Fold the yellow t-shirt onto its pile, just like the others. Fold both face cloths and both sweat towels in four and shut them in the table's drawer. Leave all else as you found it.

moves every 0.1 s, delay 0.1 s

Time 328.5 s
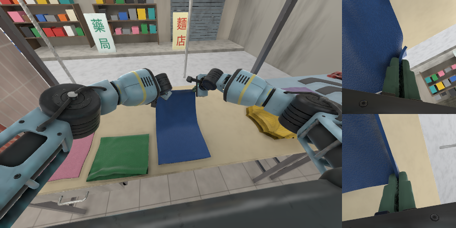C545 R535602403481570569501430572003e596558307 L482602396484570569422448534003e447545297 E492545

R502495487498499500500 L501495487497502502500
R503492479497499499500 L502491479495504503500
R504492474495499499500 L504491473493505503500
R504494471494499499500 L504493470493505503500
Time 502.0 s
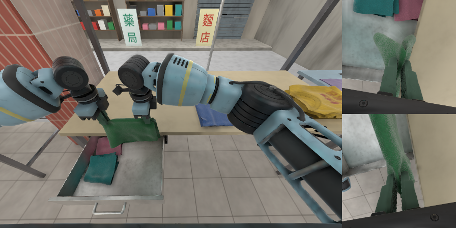C545 R476591329500600508501492600009e549545300 L434591330501600508501492600008e376553275 E500545

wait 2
R500501500 L500501500
R500506499503500500500 L499505500503499500500
R499512498506499500500 L499511499506499500500
R499517497509499500500 L499518498509499500500
R499522497511500499500 L499522498511500501500
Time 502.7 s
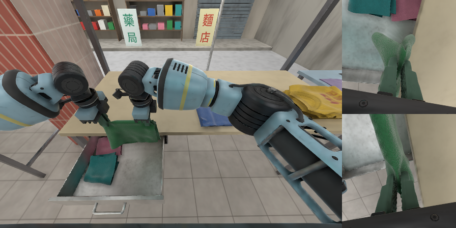C545 R475595328500599516501484599009e550547300 L434595329501599516500484599008e374555272 E500545

R499523497513499499500 L499523499512500501500
R499522498513499500500 L499521500513499500500
R499520500513500500500 L500519500513499500500
R500519501514500500500 L500519501514500500500
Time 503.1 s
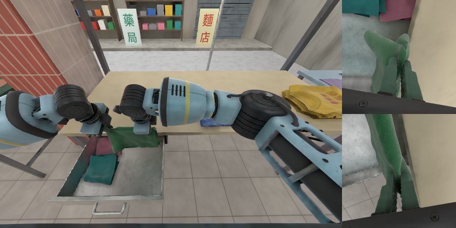C545 R475604328500595532500468595008e552550300 L433604329500595532500468595008e371558268 E500545

R500517501515500500500 L500517502515500500500
R500515502515500500500e498502500 L499515502515500500500
R500514502515500500500 L500514502514500500500
R500514502514500500500 L499515502514499500500
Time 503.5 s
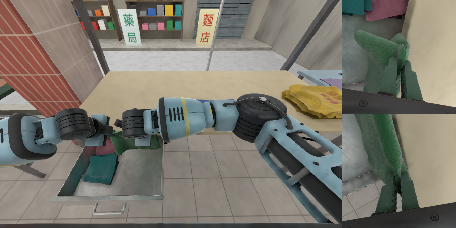C545 R475611328500586551500449586008e552553300 L433611329500586551501449586008e368562261 E500545

R501516504514500499500 L500515504515499500500
R501517506515500499500 L500517505515500500500
R500518508515500500500 L499518509515500500500
R500518511514500500500 L499518512514500500500e502512495
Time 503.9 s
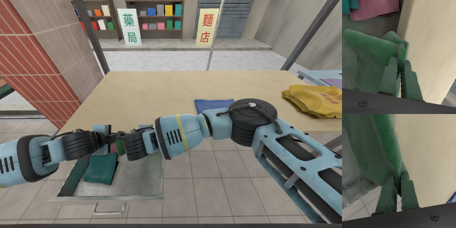C545 R475618330500573568500432573008e550556299 L433618331501573568500432573008e366568257 E500545

R501515512512500500500 L499515511512500500500
R501511509509500500500 L499510509509499501500
R501506505 L500506505
L500502502502500500500
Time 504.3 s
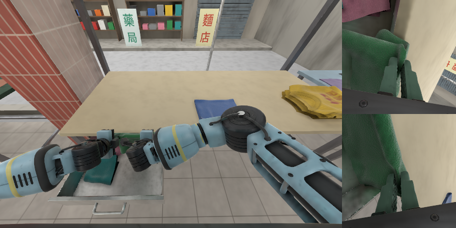C545 R475624334500562578500422562008e547561297 L434624335500562578500422562008e368573255 E500545

hold
hold
R500500500
hold
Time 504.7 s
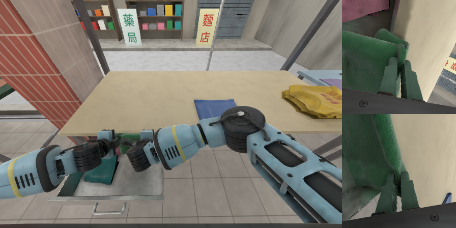C545 R475625335500562578500422562008e547562297 L434624336501562579500421562008e368573255 E500545

hold
hold
hold
hold
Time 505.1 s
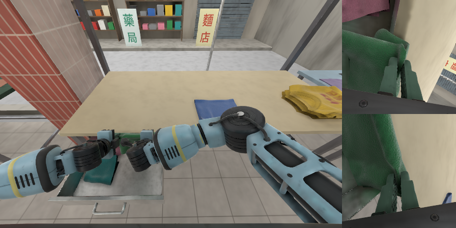C545 R475625335500562578500422562008e547562297 L434624336501562579500421562008e368573255 E500545

hold
hold
hold
hold
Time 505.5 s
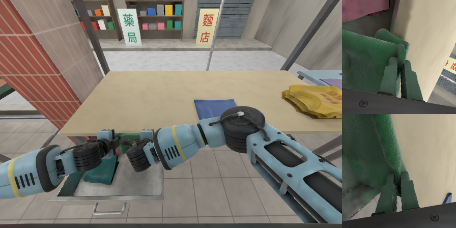C545 R475625335500562578500422562008e547562297 L434624336501562579500421562008e368573255 E500545

hold
hold
hold
hold
hold
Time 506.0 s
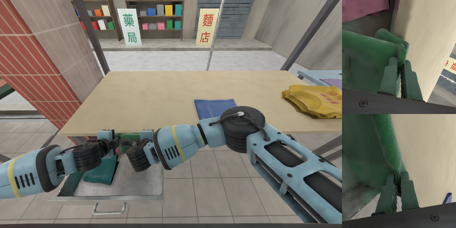C545 R475625335500562578500422562008e547562297 L434624336501562579500421562008e368573255 E500545

hold
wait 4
R500504500 L499503500
R500508499 L499508500
R501512499 L499512499
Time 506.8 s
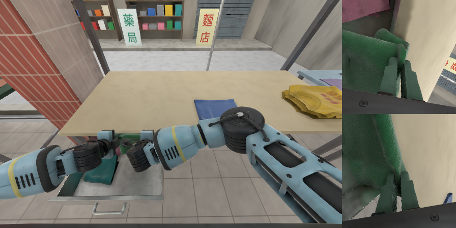C545 R475626334500562578500422562008e547563297 L433626336501562579500421562008e368574255 E500545

R501513498501500499500 L499514498
R500513495 L499513496500500500500
R500510493500501500500 L499510493499500500500
R500508489499501500500e496503498 L499508489
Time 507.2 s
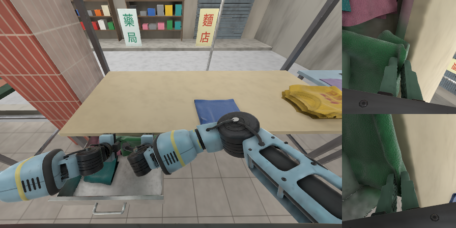C545 R475631333500562578500422562008e546566296 L433631334501562578500422562008e368576254 E500545

R500507485498500500500e497502499 L499507485498499500500
R501507483498500500500e498503499 L499506483497500500500
R501508483497500500500 L500507484497500501500
R500509485494500499500 L500509485495500501500
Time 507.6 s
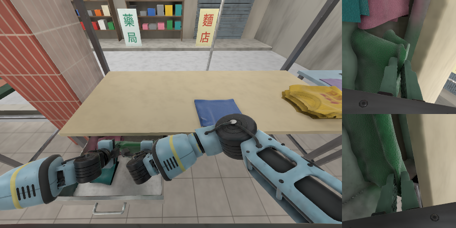C545 R475635326500565576501424565008e545568295 L433634327501566575500425566008e367576252 E500545

R501511486491500499500 L500511486492500500500
R500513487490500500500 L500513486490500500500
R500514487489500500500 L500514487488500500500
R501515487488500500500 L500514487488500500500
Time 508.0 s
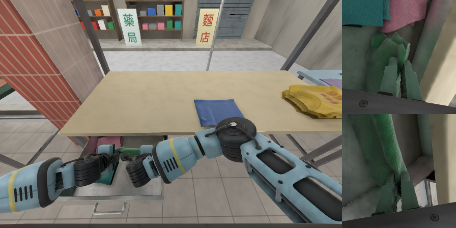C545 R475640320501575566500434575008e546571295 L433640321501576565501435576008e367576252 E500545

R500515487487500500500 L500514488488500500500
R500515488487500500500 L500515488487500500500
R500515489487500500500 L500515488487500500500e503497507
R501515489487500500500 L500515488487500500500
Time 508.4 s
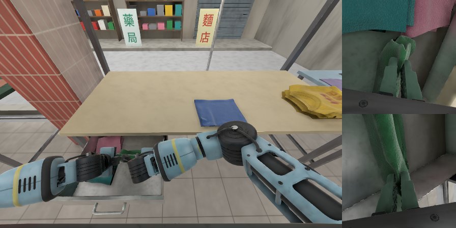C545 R475646315501585553500447585008e547573294 L433646316501585552501448585008e368576253 E500545

R500515488487500500500 L500514488487500500500
R500515488487500500500 L500515487487500500500
R500514487488500500500 L499514488488500500500
R501513487488500500500 L500513488488500500500
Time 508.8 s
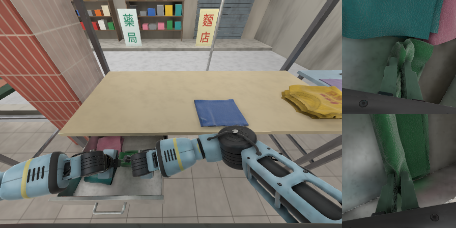C545 R475653309501594534500466594008e548578293 L433653311500594534501466594008e369576256 E500545

R500513487488500500500 L500513487488500500500
R500512487489500500500 L500512486489500500500
R500510485490500500500 L500510486489500500500
R501507487492500500500e500503499 L500507487491500500500
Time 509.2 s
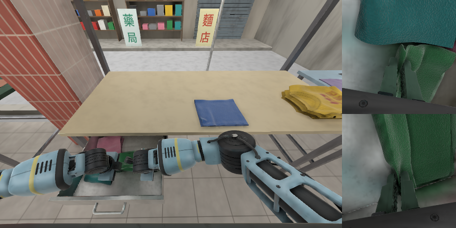C545 R475658304501598520500480598008e548580291 L433658306500598520501480598008e371577257 E500545

R500504491494500500500 L500504490494500500500
R500502495496500500500
hold
hold
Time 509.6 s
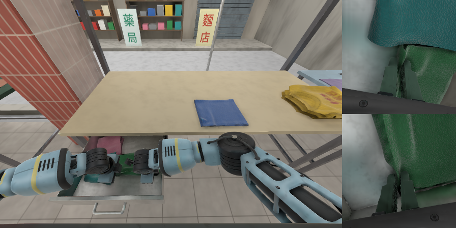C545 R475660301500599513500487599007e548581291 L433659302500599513501487599008e371578258 E500545

hold
hold
R503500500 L502500499
R506499501501501500500 L505500499
R506499502502501500500 L506501500501500501500
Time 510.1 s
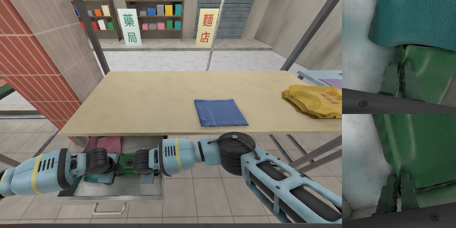C545 R475660301500599513500487599007e549581291 L433659302500599513501487599008e371578258 E500545

R505500504503500500500 L505501503503500501500
R503500508504500500500 L503500508504500500500
R501500512505500500500 L501500512505500500500
R500500515505500500500 L500500515505500500500
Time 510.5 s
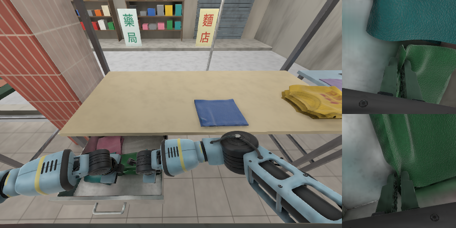C545 R477659303500598518501482598007e551581291 L435659304500599517501483599008e372579259 E500545

R500500515505500500500 L500500515505500500500
R500500514506500500500 L499500515506500500500
R500500513507500500500 L499500514507500500500
R500500513507500500500 L499500513507500500500
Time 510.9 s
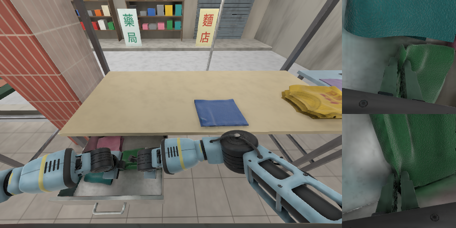C545 R477659309500597526501474597007e550580292 L435659310500597525501475597008e373580259 E500545

R500500513507500500500 L500500513507500500500e501500502
R500500513507500500500 L500500513507499500500
R500500513507500499500 L499500513507499500500
R500500511505500499500e496496501 L499500510506500500500
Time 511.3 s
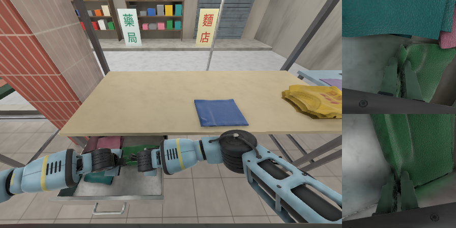C545 R477659314500594535501465594007e549580292 L435659316500594534500466594008e374580260 E500545

R500500507504500500500 L499501507504500500500
R500500504 L500501504
R501500501 L500500502
hold
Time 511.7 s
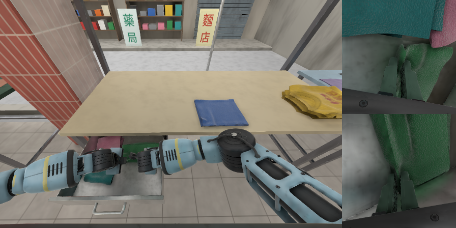C545 R477659318500592540501460592007e548579292 L435659319500592539500461592008e374581260 E500545

hold
hold
R500500503501500500500 L500500502502500500500
R500500506502500500500 L499500505
R500500508504500500500 L499500508503500501500
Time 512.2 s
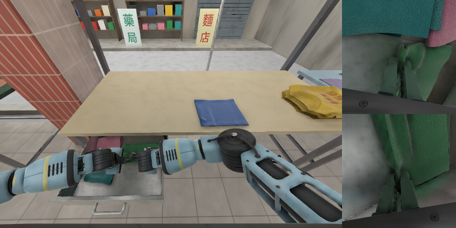C545 R477659319500591541501459591007e548579292 L435659320500591541500459591008e374581259 E500545

R500500510505500499500 L500500511505500501500
R500500511504500499500 L499500511505500500500
R499500511504500500500 L499500511505500500500
R500500512505500500500 L499500512505500500500
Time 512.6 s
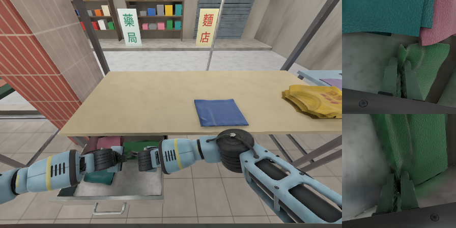C545 R477659323501589546500454589007e547579292 L435659324500589546501454589008e375582260 E500545

R500500511505500500500 L500500511504500500500
R500500511504500500500 L499500511504499500500
R500501511503500500500 L500500511504499500500
R500500511503500500500 L500500511503500500500
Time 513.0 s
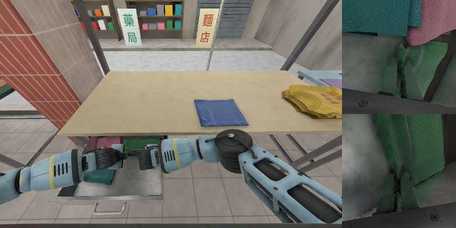C545 R477659327500586551501449586007e546579291 L435659328500586550501450586008e376583260 E500545

R501500511503500500500 L499500512503500500500
R500500511503500500500 L499500512503500500500
R500500511503500500500 L499500510503500500500
R500500508503500500500 L499499508503500500500
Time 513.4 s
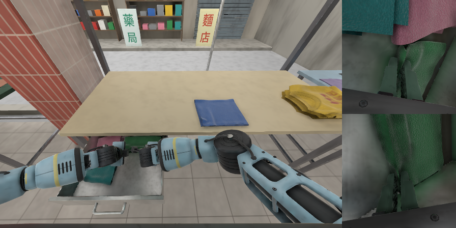C545 R477659332500584554501446584007e546580291 L435659333500584554501446584008e377584262 E500545

R500500506 L500500506
L500500504
hold
L499500500
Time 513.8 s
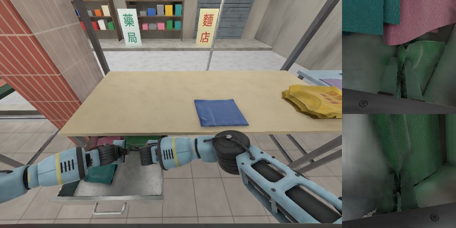C545 R476659335500583556501444583007e545580291 L435659336500583556501444583008e378584262 E500545

hold
hold
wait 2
R501499500500501500525 L500499500501500500524
hold
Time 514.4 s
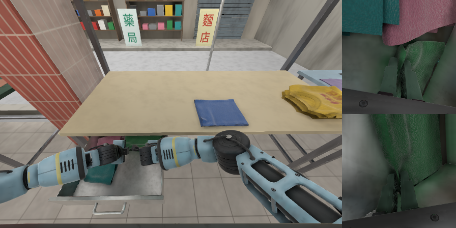C545 R476659335500583556501444583007e545580291 L435659336500583556501444583009e378584262 E500545

R500498500e498496501 L500498500
R499497500 L500497500
R499496499 L500496500
R500497499 L501497499
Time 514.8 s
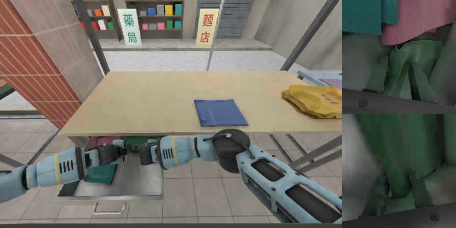C545 R477658335501583556501444583032e545579291 L435658336500582557501443582032e377584262 E500545

R501497500 L501497500
L500498500
hold
hold
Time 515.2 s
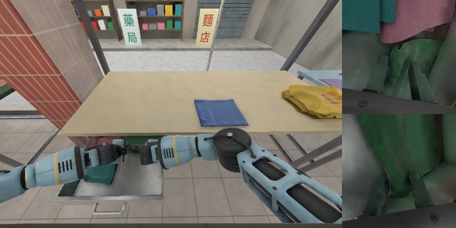C545 R477657335501583556501444583032e545578292 L435657336500582557501443582032e377583262 E500545

R499494495499500499500 L500495495498500500500
R499488489498500499500 L501488489497500500500
R499480485496499500500 L501481486496500500500
R499475484494499500500 L500476484493500500500e491483501
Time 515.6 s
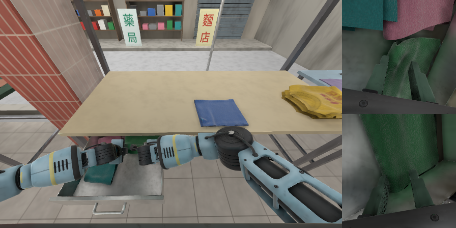C545 R477654331501584554501446584032e546577292 L435654333500584554501446584032e376582261 E500545

R500472486491500500500 L500472485490500500500
R501471488488500500500 L500471487488501501500
R503469489486500500500e510480508 L500470489486501500500
R504468491486500500500e510480508 L500468491485500500500
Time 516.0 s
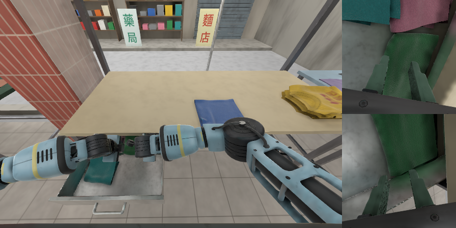C545 R477641325501591541500459591032e550571296 L435641327500591541501459591032e373574262 E500545

R504468493486500500500e509483506 L501468493485500500500
R506469495485500500500e509485505 L501469495486500500500
R507468498486500501500 L500468498486500500500
R508470500487500500500 L500470499487501500500
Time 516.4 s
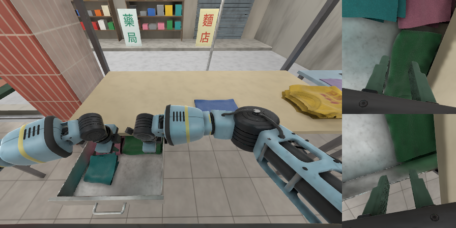C545 R479627322500598521500479598032e554562298 L435627324500598521501479598032e373567266 E500545

R508476501490500500500 L500475501489501500500
R506483500493500500500 L501483501492500500500
R503491500 L500491501
R501497501
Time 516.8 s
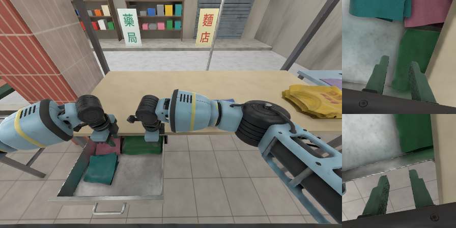C545 R482617322500600508500492600032e557558299 L435617324500600507501493600032e375563271 E500545

hold
L500500500
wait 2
R501499498499504500530 L503499504499503500530
R503498497499508500500 L506497508499507500500
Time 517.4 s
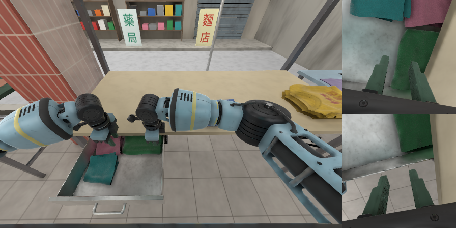C545 R482617323500600508500492600032e557558299 L435617324500600507501493600032e375563271 E500545

R505497497498511501500 L509496513499511500500
R506497496498514501500 L512495516499514501500
R507497495498516500500 L514494517498516501500e516494517
R507496495498516500500 L515495516498516500500
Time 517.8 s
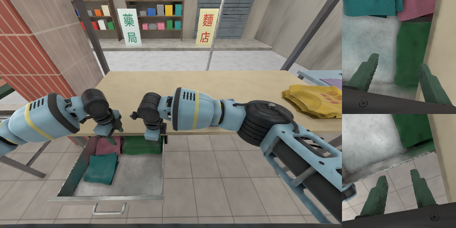C545 R484616321500600505516495599043e559558300 L439615329500600505516495599062e380562276 E500545

R506496495498516501500 L516495516499516500500
R506497495498515501500 L517496515499516500500
R506497495498515501500e508499500 L517496515499515500500
R506498496498516501500e507498500 L518497514498515500500
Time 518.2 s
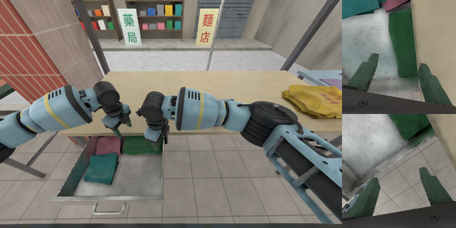C545 R487614319500600502542498591062e563559300 L447613337500600502543498590062e390561285 E500545

R506498496498516500500 L519498513499516501500
R506498496498516500500 L519498513500516501500
R507498496499516500500 L521499513500515500500
R507498496500516500500 L523499513501515500500
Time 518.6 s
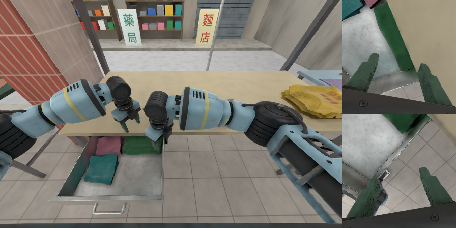C545 R490614317500600499563501578062e566559299 L455612343499600500563500578062e400560291 E500545

R507499497500516500500 L524500513501516500500
R507499497500515500500 L525499513501516500500
R506499497500515500500 L526499512501516500500
R506499497500516500500 L527499511502516500500
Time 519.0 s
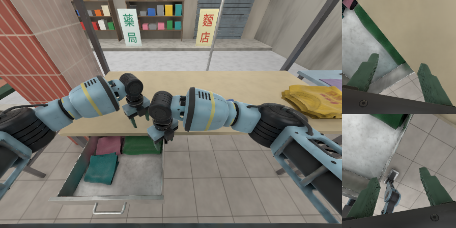C545 R493613316500600500578500563062e569560299 L464612348499600501578500563062e408559295 E500545

R506499497500516500500 L528500510502516500500
R505499497500516500500 L528500509501516500500
R504500497500516500500e505499500 L528500508501515500500
R504500497500515500500 L528500507501515500500
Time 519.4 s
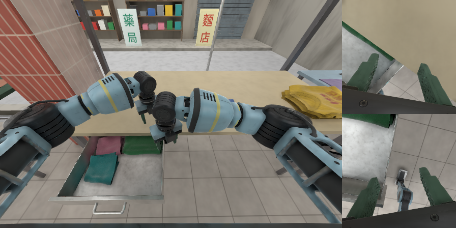C545 R495613314500600500592501539062e572561299 L478612353499600503592500539062e423558299 E500545

R503499496500515500500 L527500505501516500500
R503500496500516500500 L527500504501516500500
R502501496500516500500 L527501504501516500500e526495502
R502500496500515500500 L527502503501515500500e525495501
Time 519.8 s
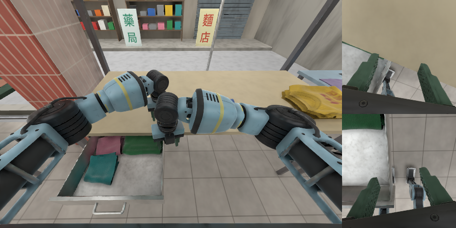C545 R497613313500600500598500519062e573561298 L488612355500600504598500519062e432558300 E500545

R501499497500512500500 L522502502501512500500
R501500497500509500500 L515502501501509500500
R500500498500505500500 L508500501501505500500
hold
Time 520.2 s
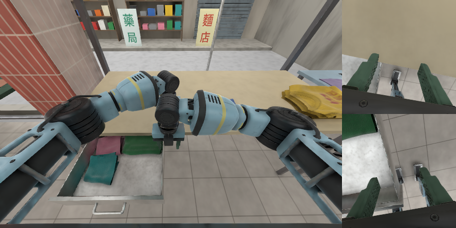C545 R497612311499600500600501499062e574563298 L498613356500600505600500499062e442556300 E500545

hold
hold
B501499500
B502497500
B504493500
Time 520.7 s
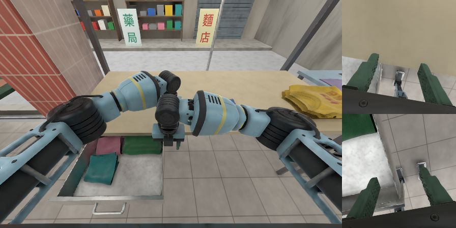C545 R497612311500600500600500499062e574563298 L498612356500600505600500499062e442556301 E500545

B507489500
B510485500
B512481500
B513478500
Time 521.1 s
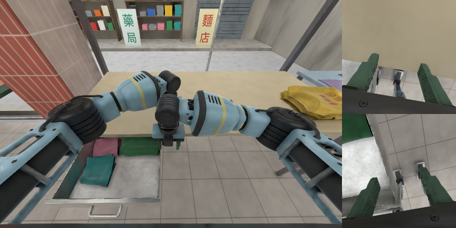C545 R497612311500600500600500499062e574563298 L498612356500600505600500499062e442556301 E500545

B515475500
B517473500
B518470500
B520468499
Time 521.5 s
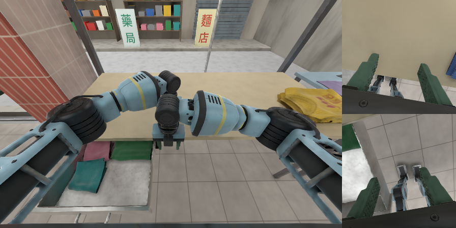C545 R497612311500600500600500499062e574563298 L498612356500600505600500499062e442556301 E500545

B521466499
B522464500
B523463500
B523462500
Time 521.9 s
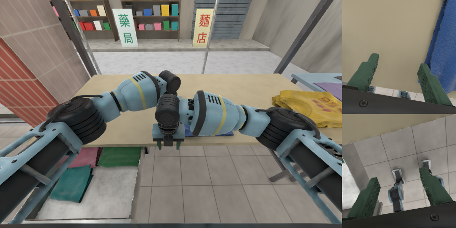C545 R497612311499600500600501499062e574563298 L498612356500600505600500499062e442556300 E500545

B523462500
B524462500
B524462500
B523463500
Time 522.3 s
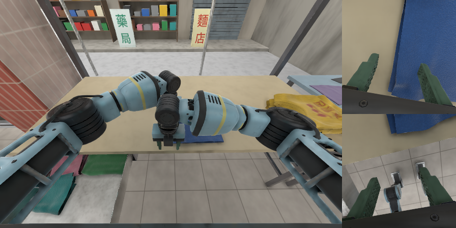C545 R497612311499600500600501499062e576563299 L498612356500600505600500499062e444556302 E500545

B522464500
B521465499
B520467499
B519470500
